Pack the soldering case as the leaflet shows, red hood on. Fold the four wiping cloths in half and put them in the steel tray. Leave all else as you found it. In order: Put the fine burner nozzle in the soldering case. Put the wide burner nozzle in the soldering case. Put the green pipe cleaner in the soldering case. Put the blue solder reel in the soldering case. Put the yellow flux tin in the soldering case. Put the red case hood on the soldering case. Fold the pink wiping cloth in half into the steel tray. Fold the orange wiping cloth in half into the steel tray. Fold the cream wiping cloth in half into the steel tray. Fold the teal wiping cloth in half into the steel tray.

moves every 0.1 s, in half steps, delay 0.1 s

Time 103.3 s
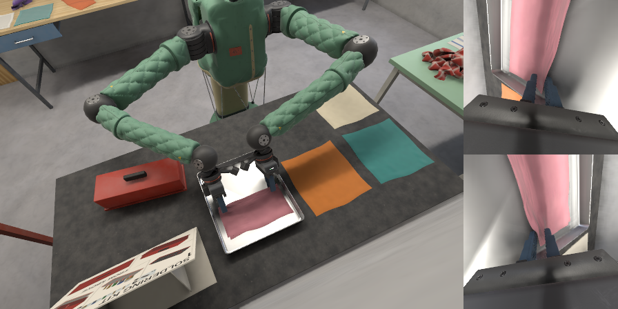C558 R477697316522582447531443424018e356649410 L522698336522582447469557576017e608628443

R501492506 L501492504
R497486509 L499486508
R496480513 L496480513
R495474517 L493476517
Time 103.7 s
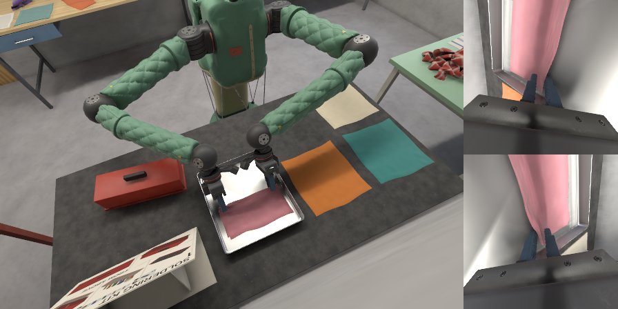C558 R476696317522582447531443424018e355648410 L522696336522582447469557576017e608628443

R493468519 L494470521
R492464522 L494466523
R495474517 L495472517
hold
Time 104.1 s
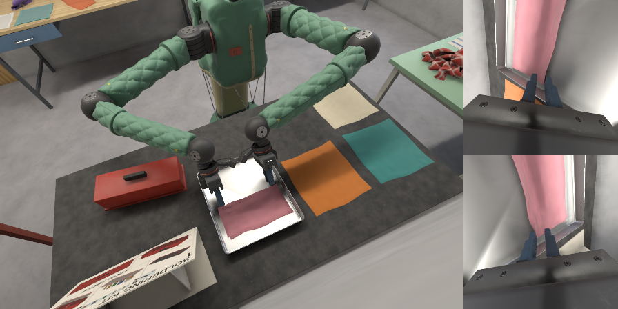C558 R475690321522582447531443424018e352647412 L521690341522582447469557576017e609624445

hold
hold
hold
hold
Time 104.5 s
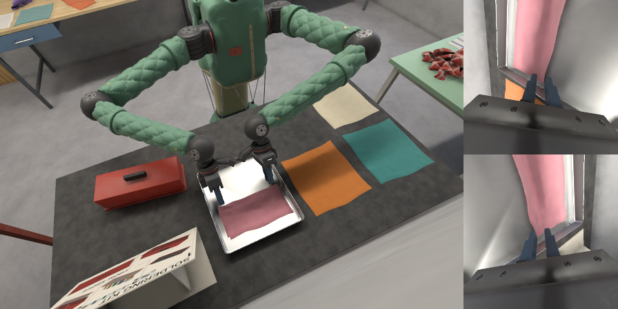C558 R475690321522582447531443424018e353647412 L521690340522582447469557576017e609624445

R503494504
R505492503
R505494503
hold
hold
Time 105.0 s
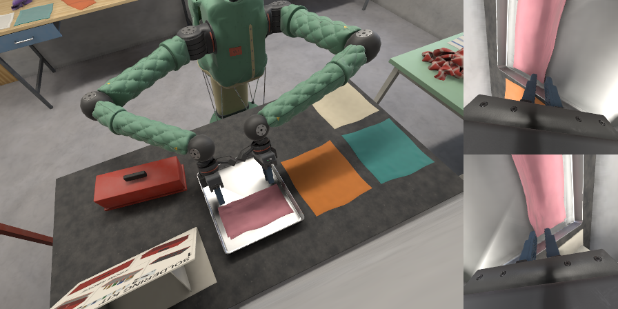C558 R475690321522582447531443424018e353647412 L521690341522582447469557576017e609624445

hold
R498464511 L497464509e492488499
R501436516500500500503 L501436516500500500503e495470505
R520430523505500503500 L518430523505500503500
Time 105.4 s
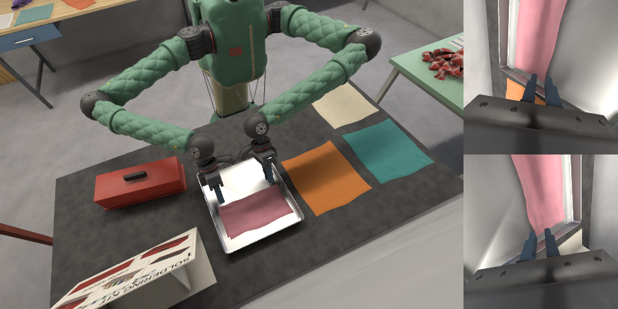C558 R475686322522582447531443424018e352646412 L520686341522582447469557576017e609623445

R545450525509498505506 L543450525509500505506
R569476522513498506500 L567476523514500508500
R576496519516500507504 L577496521516498507504
R581504520517500507500e580488449 L579504521517498507500e545518523
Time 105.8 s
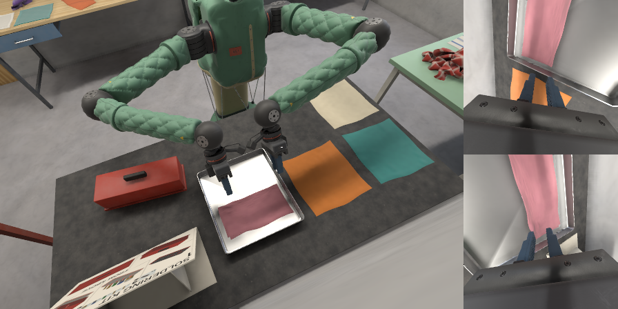C558 R485678326520586453533449420028e359642408 L530678346519586453467551580027e616618450

R577502521517500507503 L575502521517500507503e540518521
R575500521516500507500 L575500523516500507500e543518525
R579500523516498507504 L579502525516498507504
R579502523516498507500 L579502523517498507500
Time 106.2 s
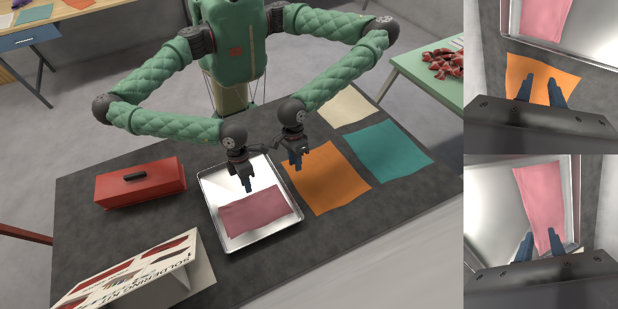C558 R501679330515592464535461415035e374639399 L546680350515592464464539585034e627620457

R577502521516500507503 L579502521517500507503
R576502519516500507500e593498463 L577504521515500505500
R579502521515498505503e592498468 L577504521515498505503
R577500521515498505500e592496472 L577500521516498507500
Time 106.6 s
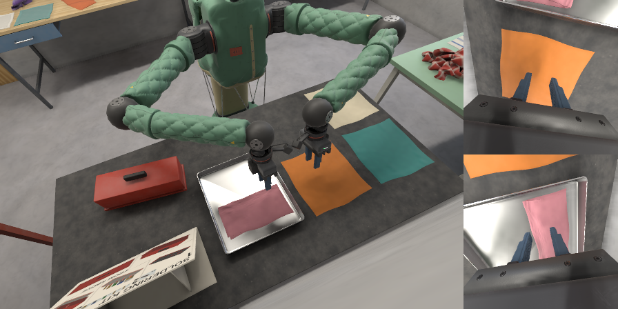C558 R517681334510596475538473411041e391637391 L562681353511596475462527588040e637624464

R577502521516500507504 L577502523517500507504e528522521
R579500521517500507500 L579500523517500507500e526516522
R579502523517498507503 L579500523517498507503
R579504521516498507500 L579502523516498507500
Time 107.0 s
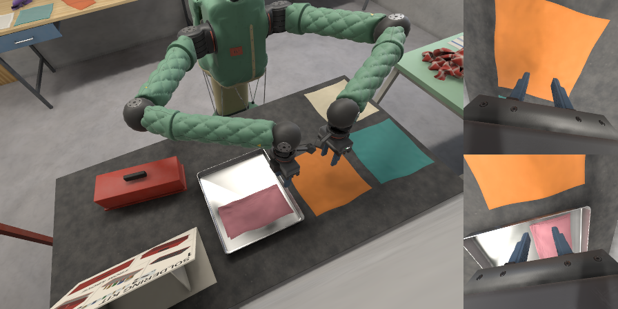C558 R535682338505599488540487409048e412635385 L580682358505599488460513591047e646626471

R579504521516500507503 L575506521516500507503
R571518520513500506500 L571518520515500505500e514526508
R558534518513500504500 L558536518513500504500e511530506
R534548510 L537548512509498503500e503534495
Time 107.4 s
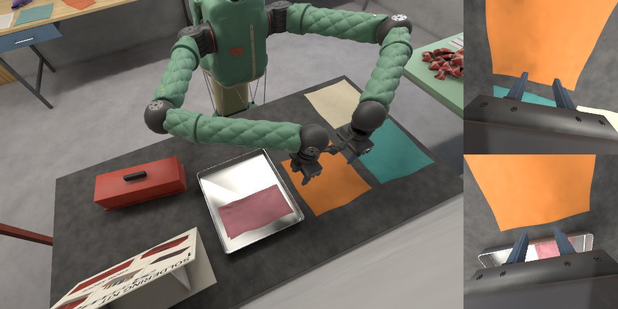C558 R548685341501600498540497408051e426637383 L593685361501600498460502592050e650629475

R515552505502500502500 L515554505e498538490
R502548502 L500546502e493534485
R498540502 L498540502e494530487
R498528502 L498528502
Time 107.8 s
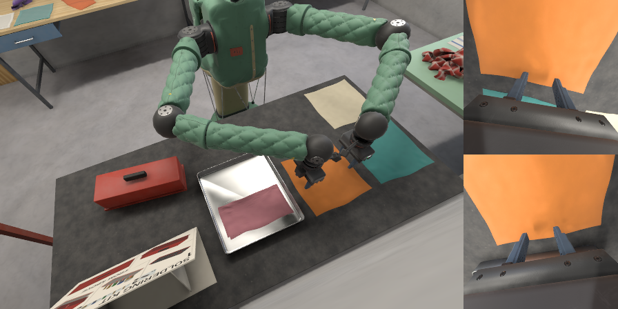C558 R552696342500600500540500408051e432643382 L597697362500600500459500591050e652635476

R498520502 L498520502
R500510502
hold
hold
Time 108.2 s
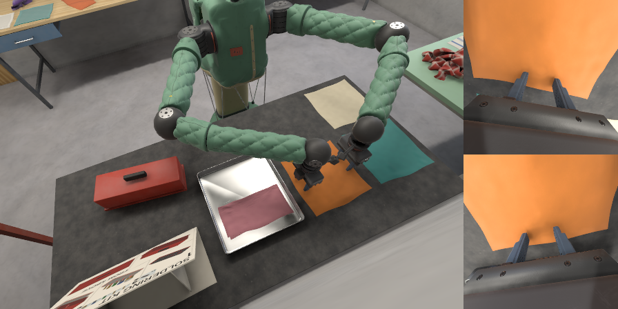C558 R552700342500600500540500408051e432644382 L597700362500600500459500591050e652636476

hold
L498498502
hold
R496498501 L496500501
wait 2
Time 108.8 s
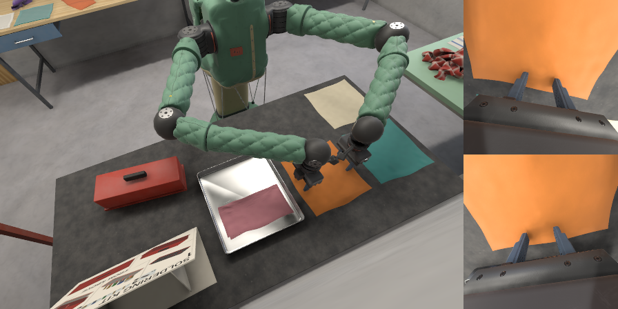C558 R552700342500600500540500408051e431644382 L596700362500600500459500591050e652637476

hold
R501498496 L500498498
R503502493 L501500494
R503504495 L501502494
R500504498 L502502498
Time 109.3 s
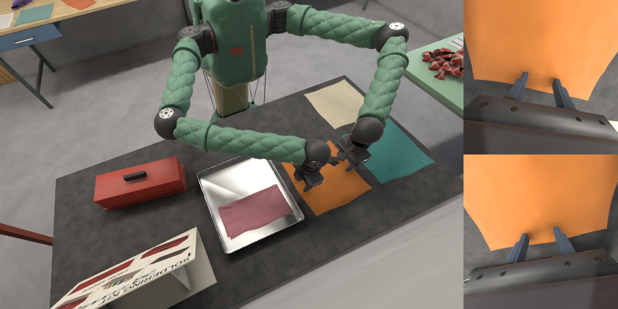C558 R552700341500600500540500408051e432645382 L597700361500600500459500591050e652637475

R498502500 L500502502
R498500502
R498500502
hold
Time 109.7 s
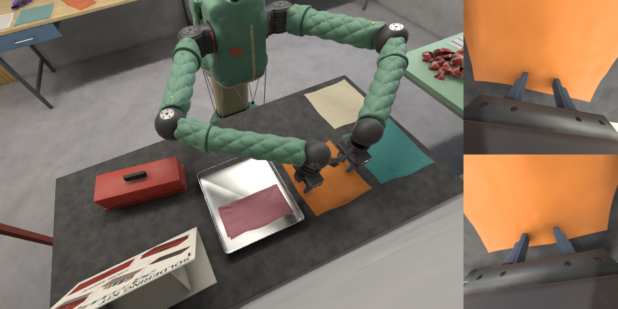C558 R552701340500600500540500408051e432645382 L597701361500600500459500591050e652637475

hold
R498500502500500500494 L500500502500500500494
hold
hold
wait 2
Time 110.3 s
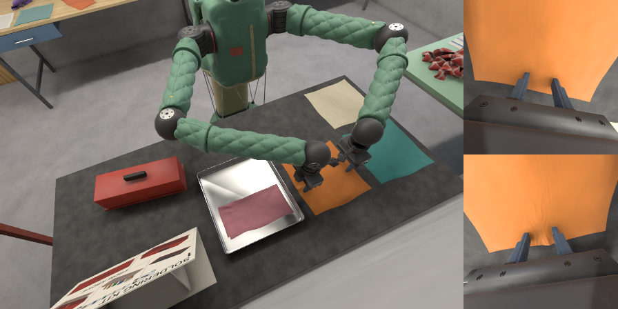C558 R552701341500600500540500408045e432645382 L597701361500600500459500591044e652637475

hold
R500500502500500500494 L498500502500500500494
hold
hold
hold
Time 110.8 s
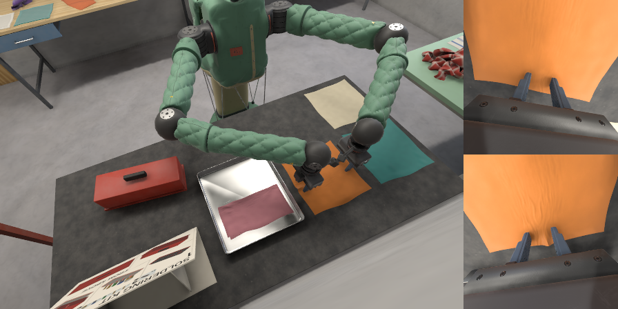C558 R552701341500600500540500408039e432645382 L597701361500600500459500591039e652638475

R498500500500500500494 L498500502500500500494
hold
hold
hold
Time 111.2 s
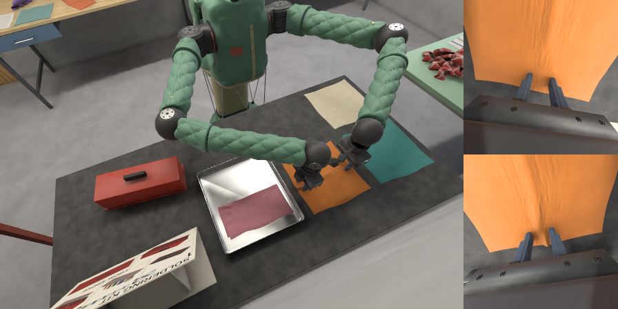C558 R552701340500600500540500409033e432645382 L597701361500600500459500591033e652637475

R498500502500500500495 L500500502500500500494
Re512502500
hold
hold
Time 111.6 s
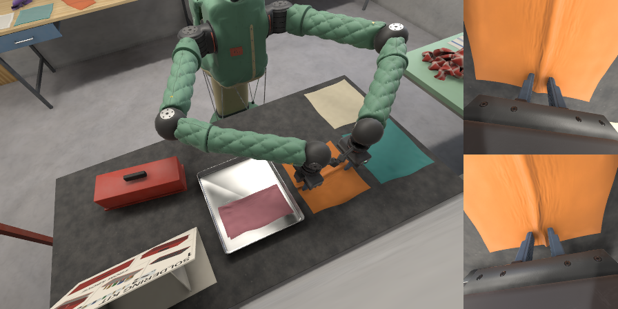C558 R552701340500600500540500409028e432645382 L597701361500600500459500591027e652638475

hold
R498500500500500500494 L498500502500500500495
hold
hold
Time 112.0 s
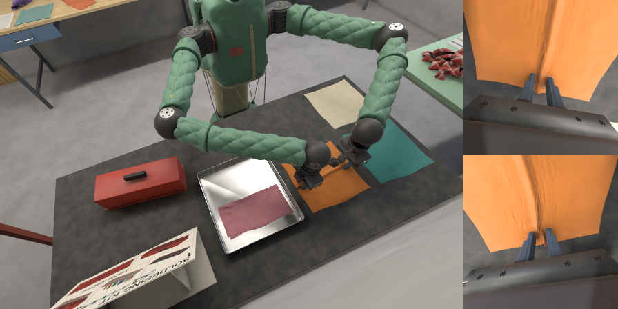C558 R552701340500600500540500409023e432644382 L597701361500600500459500591023e652638475

hold
R498500502500500500494 L500500502500500500494
hold
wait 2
R498500502500500500492 L498500502500500500492
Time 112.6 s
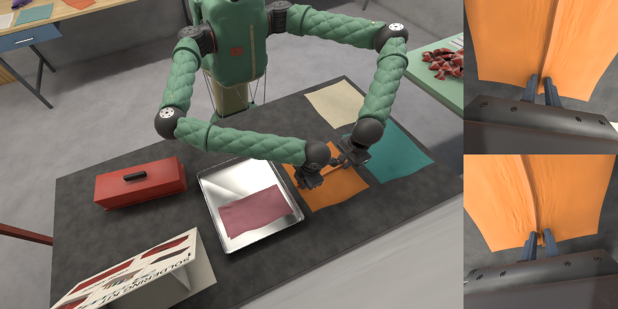C558 R552701340500600500540500409017e432644382 L597701361500600500459500591017e652638475

R498500500500500500492 L498500502500500500492
R498500500500500500495 L498500502500500500495
hold
R498500502
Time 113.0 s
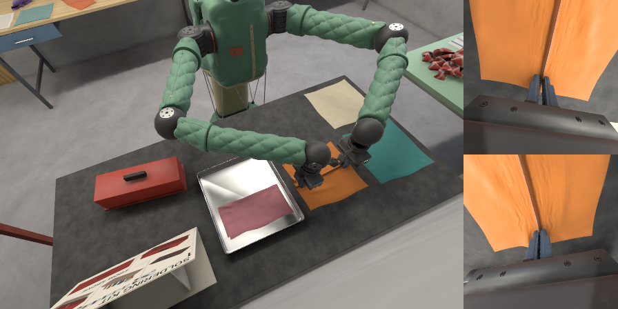C558 R552701340500600500541500409003e432644382 L597701361500600500459500591008e652638475

hold
hold
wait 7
R498492502 L500492502
R498482502 L500482502
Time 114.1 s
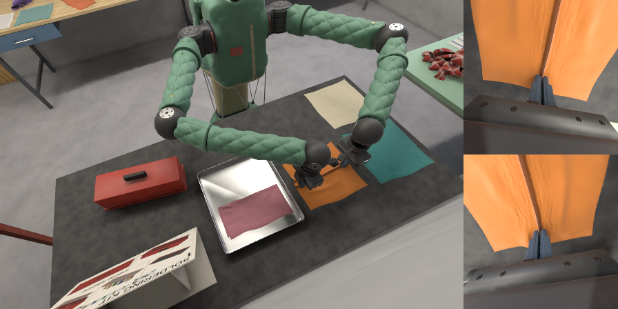C558 R552701340500600500541500409003e432644382 L597701361500600500459500591002e652637475

R498466502 L500466502
R498454502 L498454502
R498442502 L498442502e488480490
R498434500 L498434502e486474488
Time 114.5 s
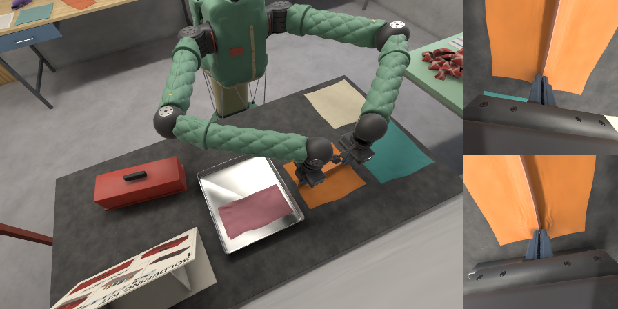C558 R552693341500600500541500409003e432641382 L597693361500600500459500591002e652634476

R498430500 L498428502
R498430502 L498430502
R500430502e519474503 L500430500
R500430502e523472502 L500432502
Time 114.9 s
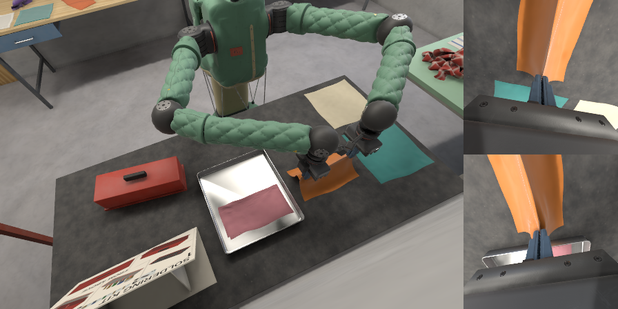C558 R552681340500600500541500409003e433637383 L597681361500600500459500591002e651629476

R498430502e523476502 L498430502
R496430501e521480502 L498428500
R489432496e515480503 L491432497
R482440489498500498500e507482503 L482438489498500498500
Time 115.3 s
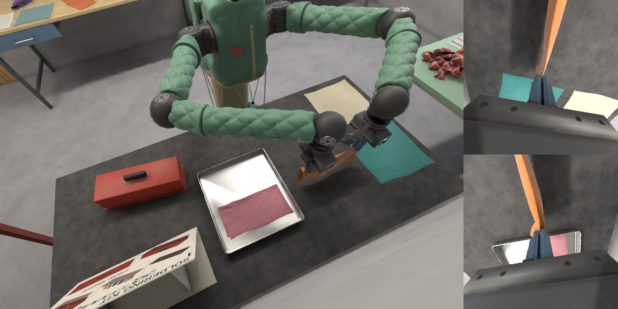C558 R552667340500600500540500409003e434629384 L597667360500600500459500591002e650623476

R466458478493500497500e488490502 L466458480493500495500
R452476470489500496500e470500501 L454476470489500494500
R445488465487502494500e462506501 L447490465489502494500
R445494463487502494500e460512501 L445496463489502494500
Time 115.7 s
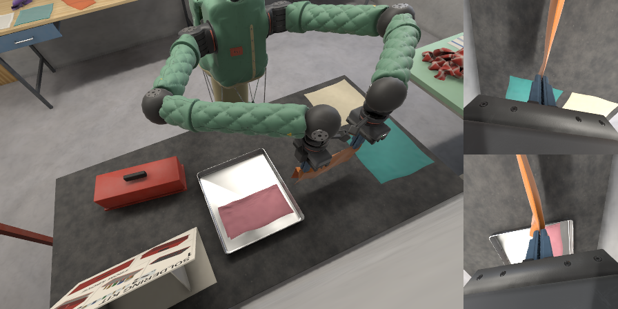C558 R545660335502600495540495409003e428625385 L589660355502600495460506591002e645618473

R445498463487500494500e462514501 L447498463487500494500
R445498465487500496500e460514503 L447498463487500496500
R445496465487502496500e464514502 L447496465487500496500
R445496465487502496500e460512505 L445498465487502494500
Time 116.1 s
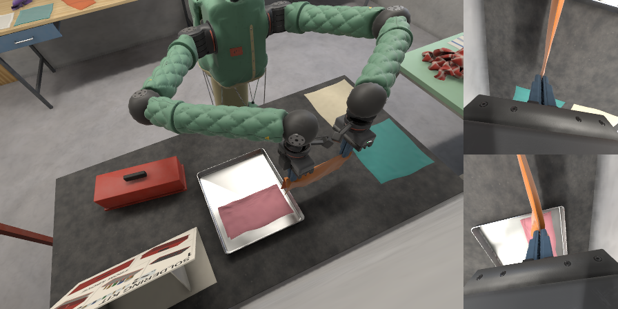C558 R532660326506599485539484409003e414626386 L576660346506599486460516591002e636616464

R447498465489500494500 L449498462487502494500
R445496465487500494500 L447498463489500496500
R447498465487502496500 L447498463489500496500e448504460
R447496465487502496500 L449498464487500494500e449502462
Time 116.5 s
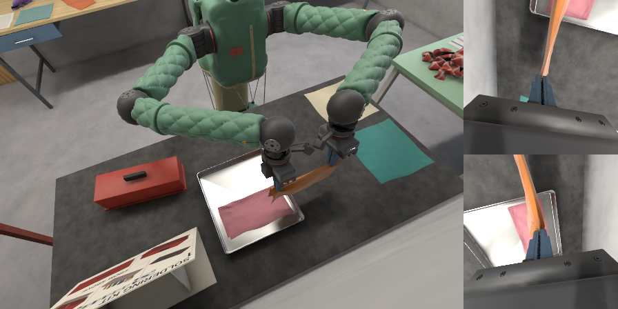C558 R522660320510597478538476411003e406628388 L567660339509597479461523589002e629616460

R447496465489502496500 L449496464487502494500e449504464
R445496463489500494500 L447498465487502494500e446510461
R445496463487500494500 L447496463487500494500e444510461
R447496465487500496500 L447498465487500496500e444512461
